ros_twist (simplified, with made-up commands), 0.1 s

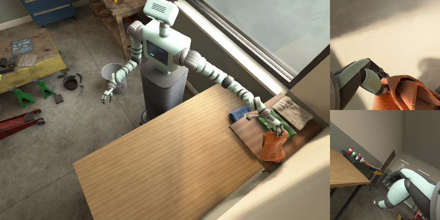R 485 -163 173, 57 26 -78, 81 0 59, 42, tips 13 12 105, 18 67 105, 4 67 105. L 131 891 459, 27 74 -62, -21 -58 -79, 4, tips 4 -24 104, 18 -38 104, 2 -43 107. Base. Camera 788 598 1342, -39 -28 -88, -61 79 3

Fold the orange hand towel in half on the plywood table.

right_twist: {linear: {x: 0.000, y: 0.000, z: 0.000}, angular: {x: 0.00, y: 0.00, z: 0.00}}
right_gripper: {position: 0.043}
right_thumb: {thumb_x: 0.000, thumb_y: 0.000, thumb_z: 0.000}
right_index: {index_x: 0.000, index_y: 0.000, index_z: 0.000}
right_middle: {middle_x: 0.000, middle_y: 0.000, middle_z: 0.000}
left_twist: {linear: {x: -0.022, y: -0.067, z: -0.049}, angular: {x: 0.04, y: -0.08, z: 0.00}}
left_gripper: {position: 0.000}
left_thumb: {thumb_x: 0.000, thumb_y: 0.000, thumb_z: 0.000}
left_index: {index_x: 0.000, index_y: 0.000, index_z: 0.000}
left_middle: {middle_x: 0.000, middle_y: 0.000, middle_z: 0.000}
cmd_vel: {linear: {x: 0.000, y: 0.000}, angular: {z: 0.00}}
